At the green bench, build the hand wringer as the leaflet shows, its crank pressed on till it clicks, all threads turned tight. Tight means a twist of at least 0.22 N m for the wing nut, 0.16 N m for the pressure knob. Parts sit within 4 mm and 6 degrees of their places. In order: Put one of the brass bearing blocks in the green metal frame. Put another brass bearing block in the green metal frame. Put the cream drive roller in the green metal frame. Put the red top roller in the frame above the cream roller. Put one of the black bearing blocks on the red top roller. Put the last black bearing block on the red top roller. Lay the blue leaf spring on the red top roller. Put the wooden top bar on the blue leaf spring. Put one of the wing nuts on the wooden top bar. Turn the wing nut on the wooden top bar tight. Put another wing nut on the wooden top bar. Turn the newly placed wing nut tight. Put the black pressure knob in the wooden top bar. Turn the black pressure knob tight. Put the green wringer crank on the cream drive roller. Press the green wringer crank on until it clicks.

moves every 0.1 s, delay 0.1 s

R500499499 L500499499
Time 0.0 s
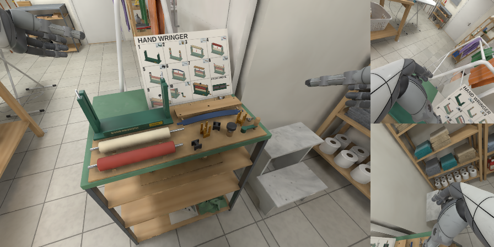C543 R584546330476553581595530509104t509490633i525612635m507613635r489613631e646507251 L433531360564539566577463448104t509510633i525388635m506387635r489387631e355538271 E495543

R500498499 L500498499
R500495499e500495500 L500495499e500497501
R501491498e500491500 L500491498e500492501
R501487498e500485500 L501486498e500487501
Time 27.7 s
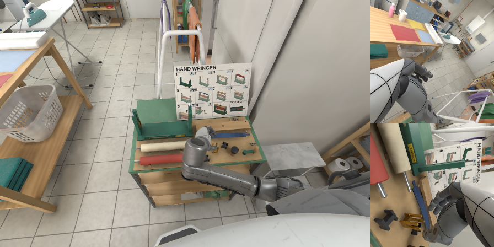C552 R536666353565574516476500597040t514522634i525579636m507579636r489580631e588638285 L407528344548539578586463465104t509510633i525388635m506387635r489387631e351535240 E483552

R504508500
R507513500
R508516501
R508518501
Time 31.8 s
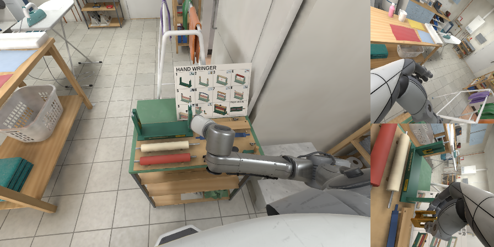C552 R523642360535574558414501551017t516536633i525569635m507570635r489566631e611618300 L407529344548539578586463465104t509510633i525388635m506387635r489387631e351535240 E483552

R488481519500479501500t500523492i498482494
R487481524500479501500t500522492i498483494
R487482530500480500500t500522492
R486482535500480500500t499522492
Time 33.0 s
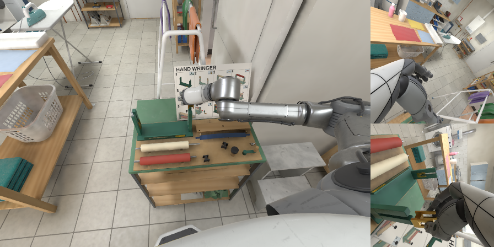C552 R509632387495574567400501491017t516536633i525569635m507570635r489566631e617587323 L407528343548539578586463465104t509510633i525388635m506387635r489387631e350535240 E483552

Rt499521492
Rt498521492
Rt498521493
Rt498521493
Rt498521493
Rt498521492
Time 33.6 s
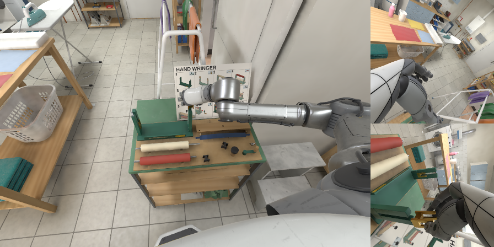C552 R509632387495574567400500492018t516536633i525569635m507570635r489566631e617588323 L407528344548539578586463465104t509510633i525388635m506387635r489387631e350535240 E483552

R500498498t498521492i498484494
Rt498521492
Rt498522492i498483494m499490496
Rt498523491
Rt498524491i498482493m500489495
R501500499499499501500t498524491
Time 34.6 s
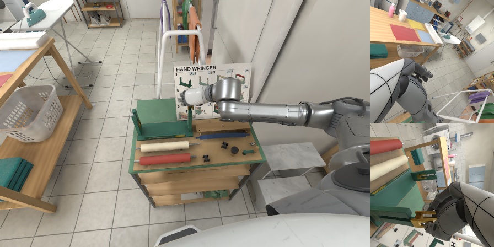C552 R509633387490575566401497489017t516536633i525569635m507569635r489566631e618587322 L407528344548539578586463465104t509510633i525388635m506387635r489387631e351535240 E483552

R502507499498498503500t498524491
R501511498t497523492
R500515499t497523492
R501522499t497523492
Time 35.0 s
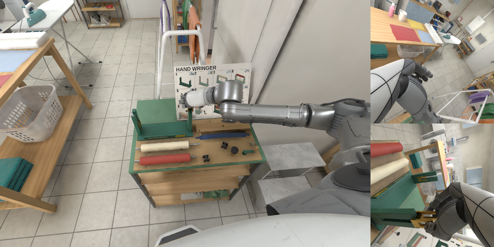C552 R510638387486576563401494487017t516535633i525569635m506569635r489566631e618589321 L407528344548539578586463465104t509510633i525388635m506387635r489387631e350535240 E483552

R500527499t497523492
R501533498t497523492i498484494
R501535498t497523492
R501533498t497522492
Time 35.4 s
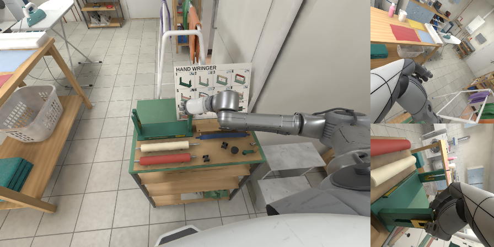C552 R510650387486576563401493486017t516536633i525569635m506569635r489566631e617595319 L407528344548539578586463465104t509510633i525388635m506387635r489387631e351535240 E483552

R501530499t497522492r500495498
R501524499t497522492
R501517499t496522492r500496499
R501510499t496522492
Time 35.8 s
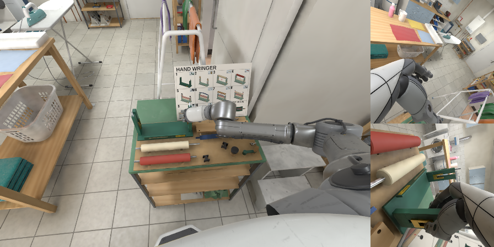C552 R510662387486576564401493486017t516536633i525569635m506569635r489565631e613603315 L407528344548539578586463465104t509510633i525388635m506387635r489387631e351535240 E483552

R501505499t496522492
Rt496522492
R501500499t496522492
Rt496522492
Rt496522492
Rt496517494i499487496m500492497
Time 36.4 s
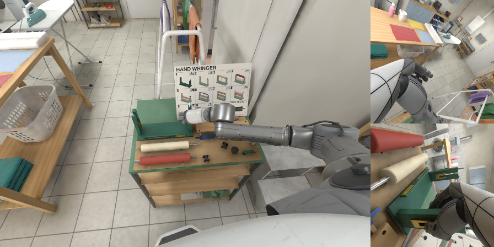C552 R510664387486576564401494486017t516535633i525569635m506569635r489565631e613604315 L407528344548539578586463465104t509510633i525388635m506387635r489387631e351535240 E483552

Rt499506498i500496499m500497499r500499500
Rt500499500i500501500m500501500r500501500
hold
Ri499501500m500501500r500501500
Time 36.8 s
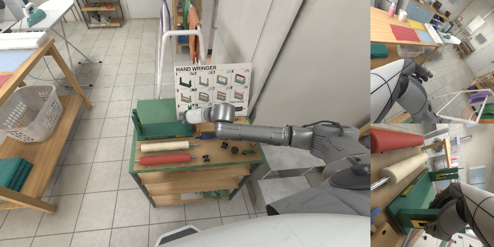C552 R510664387486576564401494486021t516533633i525571636m506571635r488566631e613604315 L407528344548539578586463465104t509510633i525388635m506387635r489387631e351535240 E483552

Rt500499500r500501500
Rt500498500i500503500m500503500r500503500
Rt499493500i500506500m500506500r500508500
Rt499491500m500506500r500510500
Rt499494501i500503500m500503500
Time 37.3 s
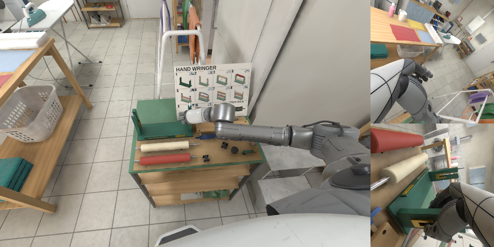C552 R510664387486576564401494487033t515527633i524576636m507577635r488574631e613604315 L407528344548539578586463465104t509510633i525388635m506387635r489387631e351535240 E483552

R501499498
R502495494m500499500
R503491489
R504485481
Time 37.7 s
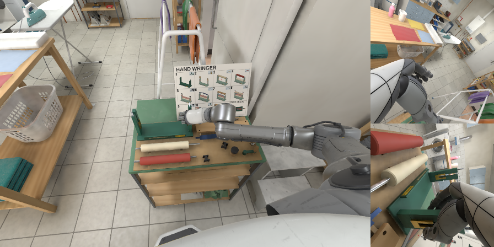C552 R510662385486576564401494487036t514525634i525577636m507577635r488577631e614604314 L407528344548539578586463465104t509510633i525388635m506387635r489387631e351535240 E483552

R504481475
R504482477
R503487484
R501494492
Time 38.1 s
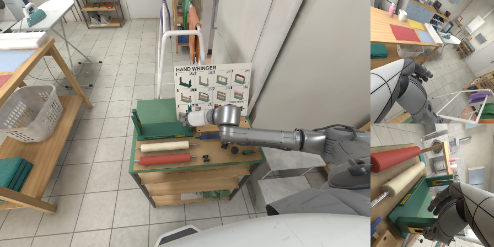C552 R512656377486576564401494487036t514525634i525577636m507577635r488577631e618603311 L407528344548539578586463465104t509510633i525388635m506387635r489387631e350535240 E483552

R501498497
hold
hold
R499500498499502501500t500499500i500501500m500501500r500501500
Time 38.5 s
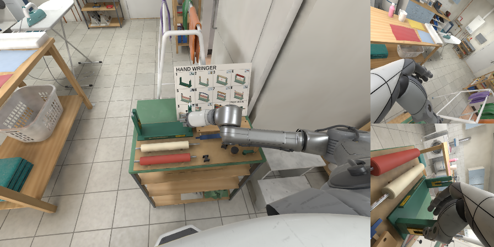C552 R512655376486576564401494487036t514525634i525577636m507577635r488577631e619602309 L407529344548539578586463465104t509510633i525388635m506387635r489387631e351535240 E483552

R497501497497504503500t499495500i500504500m500505500r500505500
R494502496493507505500t499492500i500508500m500508500r500508500
R491502495491510507500t499493500i500507500m500508500r500508500
R490503494489513508500
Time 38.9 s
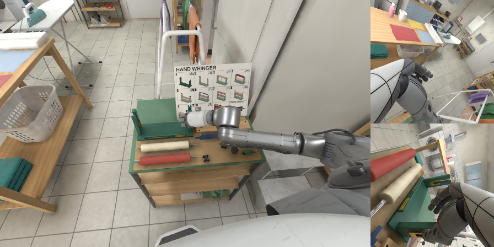C552 R510656375487580559401488494047t513519634i525583636m507583635r488583631e618605308 L407528344548539578586463465104t509510633i525388635m506387635r489387631e350535240 E483552

R490504493488514509500r500502500
R490503494488514509500
R490504493489514509500
R490504494489514509500
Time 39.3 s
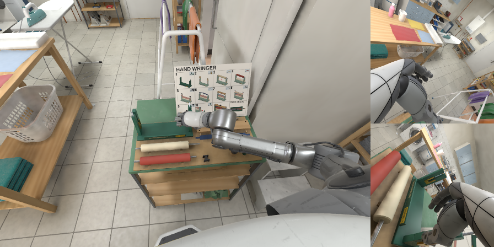C552 R505658372487588546405475519053t513516634i525585636m507586635r488586631e611618301 L407528344548539578586463465104t509510633i525388635m506387635r489387631e351535240 E483552

R490504494488514509500
R490504494488513508500
R490504494489513508500
R491505493489514509500
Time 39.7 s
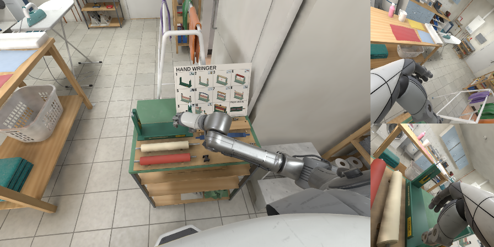C552 R501661370483593533414470541053t513516634i525585636m507586635r488586631e603627295 L407528344548539578586463465104t509510633i525388635m506387635r489387631e351535240 E483552

R491505493488514509500
R491504494488514508500
R490504494489514508500
R490505494489514509500
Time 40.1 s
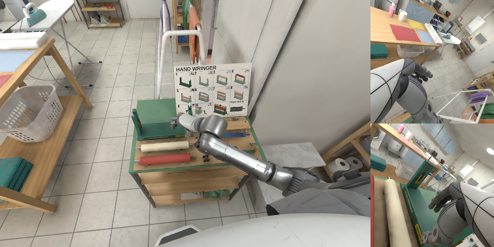C552 R497662367478595522427469560053t513516634i525585636m507586635r488586631e597633289 L407528344548539578586463465104t509510633i525388635m506387635r489387631e351535240 E483552

R491505494489514509500
R492504494488513509500
R492505493488513508500
R491505494488514508500
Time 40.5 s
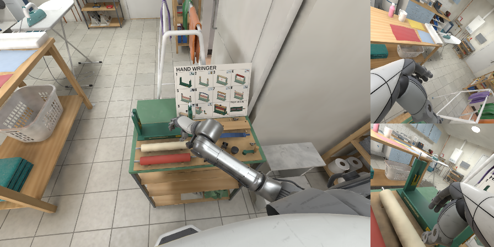C552 R493665365468594511444472578053t513516634i525585636m507586635r488586631e587639281 L407528344548539578586463465104t509510633i525388635m506387635r489387631e351535240 E483552

R491505493489514509500
R491505493489514509500
R491505493488514508500
R492506494488514508500e484504492
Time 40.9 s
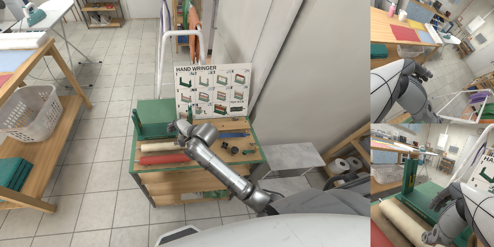C552 R488667361457590501466483593053t513516634i525585636m507586635r488586631e573645271 L407528344548539578586463465104t509510633i525388635m506387635r489387631e351535240 E483552

R492505494489513509500e495501499
R493505494489513508500e498501500
R493505493489512508500e495501499
R495503495492509506500e496501499
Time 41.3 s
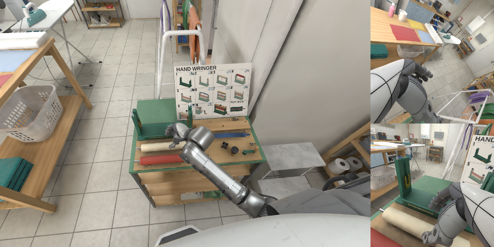C552 R484669359448585496484494598053t513516634i525585636m507586635r488586631e572645270 L407528344548539578586463465104t509510633i525388635m506387635r489387631e351535240 E483552

R496502496495506504500e498500501
hold
hold
hold
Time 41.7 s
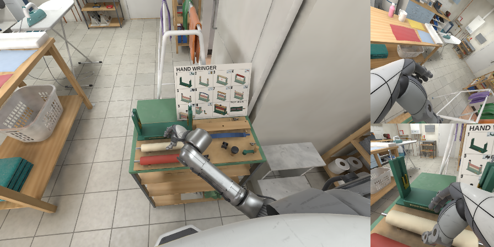C552 R482670358443582495491500600053t513516634i525585636m507586635r488586631e571645270 L407528344548539578586463465104t509510633i525388635m506387635r489387631e351535240 E483552

hold
hold
R502499500
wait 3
R500503499e501499503
R498507499e504498506
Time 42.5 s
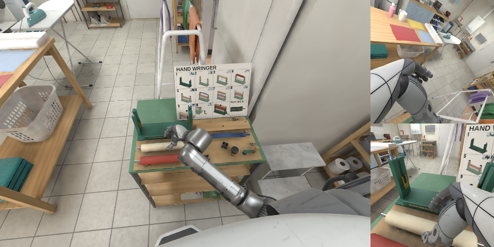C552 R482670358443582495491500600053t513516634i525585636m507586635r488586631e571645270 L407528344548539578586463465104t509510633i525388635m506387635r489387631e351535240 E483552

R497512499e505498508
R496516499e501499505
R496517499e496501501
R496515499e494501498
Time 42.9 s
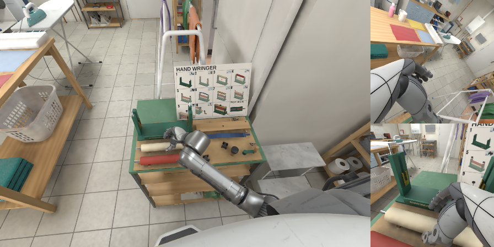C552 R481675358443582495491500600053t513516634i525585636m507586635r488586631e573645272 L407528344548539578586463465104t509510633i525388635m506387635r489387631e351535240 E483552

R497511498e495501499
R499509499
hold
Rm499503501
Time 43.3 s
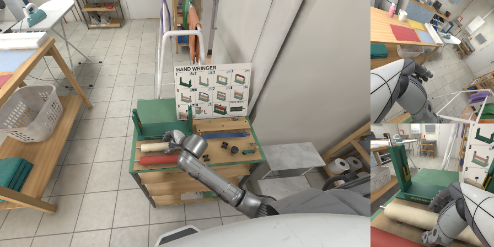C551 R479680358443582496491499600051t513516634i525585636m507583635r489585631e571645271 L407528344548539578586463465104t509510633i525388635m506387635r489387631e351535241 E483552

Rt501505500i500496500m499498501r500497500
Rt501508500i500493500m499495501r500493500
Rt502511500i500490500m500492500r500490500
Rt501505500i500494500m500495500r500495500
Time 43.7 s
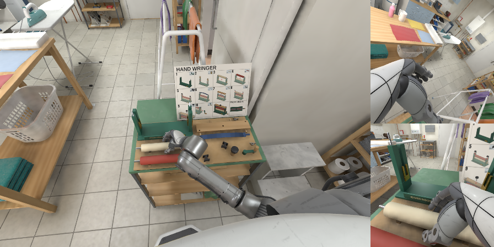C551 R479680358443582496491499600044t514520634i525582636m506580635r489582631e571645271 L407528344548539578586463465104t509510633i525388635m506387635r489387631e351535241 E483552

R501499499t500499500i500494500m500495500r500495500
Rt501510498i500495499m500497499r500495500
Rt503529491i499486496m500493497
Rt505544482i498478492m500488495r500494498
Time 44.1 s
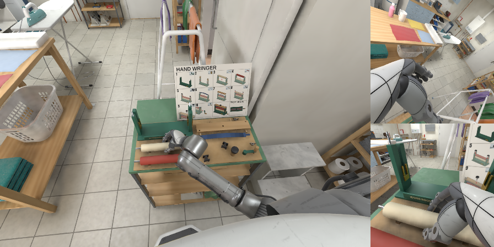C552 R479680358443582495491500600035t514524634i525575636m507576636r489574632e571645271 L407528344548539578586463465104t509510633i525388635m506387635r489387631e351535240 E483552

Rt505542483r500493498
Rt504540484i498477492m499486495
Rt504538486i498479494m499487496r500494498
Rt503534488i498481494m499488496
Rt503530490i498484495m500490497r500495499
R500497499t502524494i498487497m500492498r500497499
